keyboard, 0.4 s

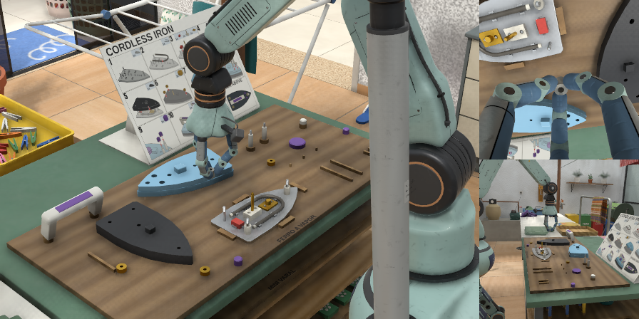R -57 764 1276, 0 100 0, -99 0 -11, 9, tips 0 -11 146, 12 6 147, -11 7 146. Base. Camera 912, 0 50 86, 100 0 0

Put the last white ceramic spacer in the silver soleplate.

> d20 f53 s4 q2 x9
